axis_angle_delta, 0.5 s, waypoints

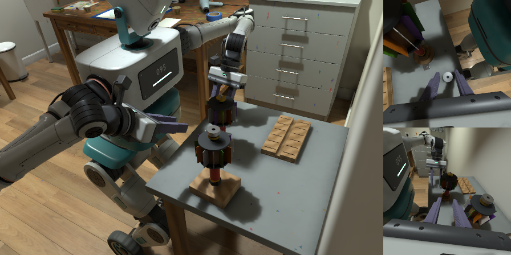R 305 -157 183, 21 81 -54, 97 -25 1, 36. L 285 114 28, -6 -42 -91, -99 14 0, 46. Base. Camera 686 -653 652, -44 65 -61, 86 51 -7

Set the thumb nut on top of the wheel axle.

left position: 0.0 0.0 -1.0; rotation: -0.25 -0.59 0.77 0.1; gripper: 0.6
base: 0.0 0.0 0.0
